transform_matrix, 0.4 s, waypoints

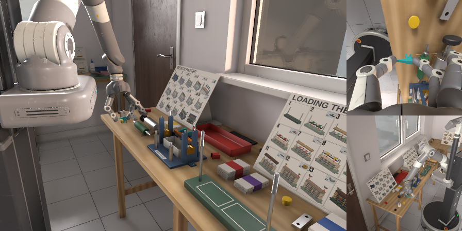R 247 451 65, 8 -20 -98, 98 20 4, 39, tips 0 -32 175, 30 109 169, 0 30 178, -30 109 169. Base. Camera 236 -723 463, 21 92 -32, 98 -22 2
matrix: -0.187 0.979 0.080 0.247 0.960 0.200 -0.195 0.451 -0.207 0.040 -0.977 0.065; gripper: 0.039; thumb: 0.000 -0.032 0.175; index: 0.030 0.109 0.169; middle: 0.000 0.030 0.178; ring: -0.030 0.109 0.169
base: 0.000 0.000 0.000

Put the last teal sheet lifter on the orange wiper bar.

matrix: -0.187 0.979 0.080 0.248 0.960 0.199 -0.196 0.450 -0.208 0.040 -0.977 0.105; gripper: 0.024; thumb: 0.000 -0.027 0.174; index: 0.030 0.104 0.172; middle: 0.000 0.023 0.176; ring: -0.030 0.103 0.172
